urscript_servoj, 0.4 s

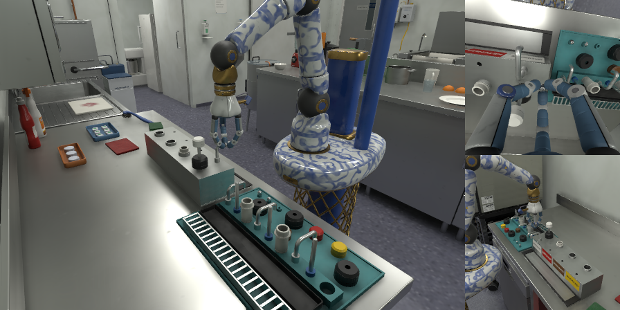R joints 26 8 16 114 -3 57 -65, 430 -72 1082, 1 0 -100, 55 83 0, 9, tips 0 -12 146, 10 6 146, -11 7 146. Torso joints 586. Base. Camera 993 511 1429, -64 -63 -43, -70 72 -1
servoj([0.4545, 0.1421, 0.2833, 1.9960, -0.0444, 1.0022, -1.1370])
rq_move(239)
set_thumb([0.000, -0.012, 0.146])
set_index([0.010, 0.006, 0.146])
set_middle([-0.011, 0.007, 0.146])
set_torso([0.586])
set_base([0.000, 0.000, 0.0000])

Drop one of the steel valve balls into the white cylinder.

servoj([0.5598, 0.2034, 0.2060, 1.7507, -0.0476, 1.1851, -1.3268])
rq_move(255)
set_thumb([0.000, -0.004, 0.142])
set_index([-0.001, -0.001, 0.140])
set_middle([-0.001, 0.001, 0.140])
